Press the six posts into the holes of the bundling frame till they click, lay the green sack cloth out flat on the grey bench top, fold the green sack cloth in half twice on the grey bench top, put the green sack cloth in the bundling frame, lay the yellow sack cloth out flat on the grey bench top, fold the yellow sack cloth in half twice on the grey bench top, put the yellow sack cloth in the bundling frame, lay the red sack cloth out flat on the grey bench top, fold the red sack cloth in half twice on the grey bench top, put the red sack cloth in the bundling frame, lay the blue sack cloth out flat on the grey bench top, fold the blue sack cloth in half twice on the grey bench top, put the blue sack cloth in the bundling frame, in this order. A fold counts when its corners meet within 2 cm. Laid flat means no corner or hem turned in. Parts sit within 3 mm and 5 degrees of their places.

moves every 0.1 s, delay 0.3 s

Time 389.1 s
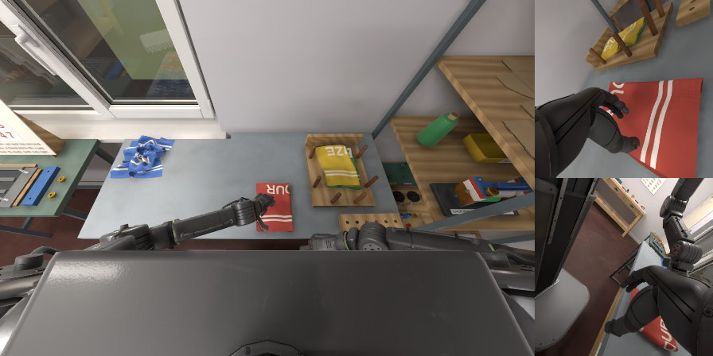C563 R542662260492600500400492500060t513503605i520575605m506576605r492534555l482533550e626580240 L504681302500600500440500420041t512488604i520434606m505434605r492466555l482467550e421618257 E500562

L500509497501500500500
L499503490
L499502480t501499500
L499502471e494502486
L499502467500501500500e494502484
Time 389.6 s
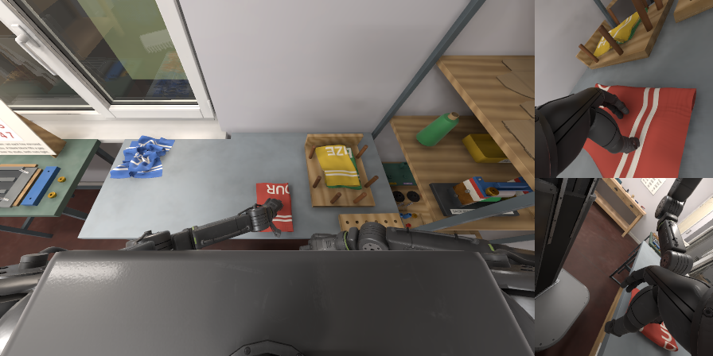C563 R542663260492600500400492500060t513503605i520575605m506576605r492534555l482533550e626580241 L511689301500600500444500417041t512488604i519435606m505435605r492466555l482467550e431622254 E500562

L499502467i501500499
L499502470
L499502479
L499501488m501501500
L498492494t502502501i500500501
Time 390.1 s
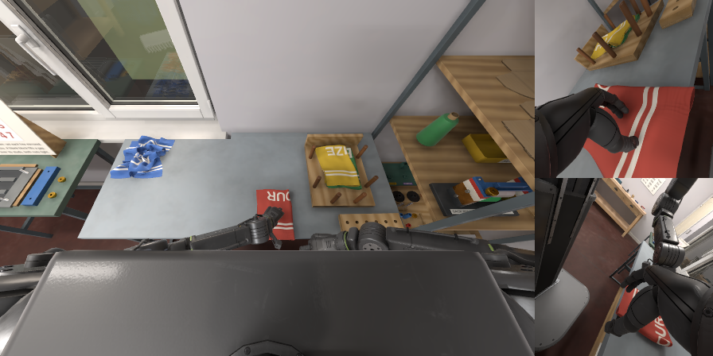C563 R542663260492600500400492500060t513503605i520575605m506576605r492534555l482533550e626580241 L511689290500600501443501418040t512486604i520434605m505434605r492466555l482467550e429623248 E500562

L497480497
L490467499499499500500
L481458499500497500500t499500500
L470458499500494500500m499500500e469489499
L464462499500493500500
